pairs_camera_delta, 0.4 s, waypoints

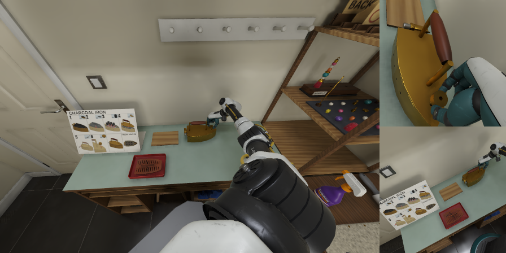R 157 -2 916, -4 73 68, -86 -37 35, 11, tips 15 29 124, 15 64 125, 7 45 63, -10 43 56, -22 42 51. Base. Camera 761, 0 -70 -72

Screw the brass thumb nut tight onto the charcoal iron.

position x=+0 y=+4 z=+3 rotation rx=+0.1 ry=-0.1 rz=+0.2 grip=-11 thumb thumb_x=+1 thumb_y=+14 thumb_z=-4 index index_x=+2 index_y=-15 index_z=-5 middle middle_x=+0 middle_y=+0 middle_z=+0 ring ring_x=+0 ring_y=-1 ring_z=+0 little little_x=+1 little_y=+0 little_z=+0 | base forward=+0 left=+0 turn_left=+0.0
